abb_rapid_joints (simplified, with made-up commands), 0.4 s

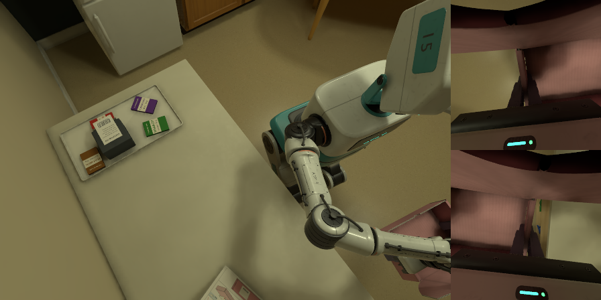R joints 115 26 -104 86 113 -89 57, 491 -121 898, 0 0 -100, -1 -100 0, 9. L joints 101 25 -83 84 -81 103 -120, 493 110 898, -1 0 -100, -1 -100 0, 9. Torso joints 208. Base. Camera 272 -620 1808, -34 17 -92, 42 91 1
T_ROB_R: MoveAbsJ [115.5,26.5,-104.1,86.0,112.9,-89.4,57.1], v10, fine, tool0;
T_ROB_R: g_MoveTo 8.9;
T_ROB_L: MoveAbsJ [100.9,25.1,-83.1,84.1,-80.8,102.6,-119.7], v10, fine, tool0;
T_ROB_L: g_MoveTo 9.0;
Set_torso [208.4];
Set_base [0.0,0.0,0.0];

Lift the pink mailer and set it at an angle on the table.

T_ROB_R: MoveAbsJ [115.6,26.3,-104.2,86.1,112.8,-89.5,57.2], v300, fine, tool0;
T_ROB_R: g_MoveTo 0.0;
T_ROB_L: MoveAbsJ [101.0,25.2,-83.0,84.4,-80.9,102.5,-119.3], v300, fine, tool0;
T_ROB_L: g_MoveTo 0.0;
Set_base [-88.5,-2.2,3.4];
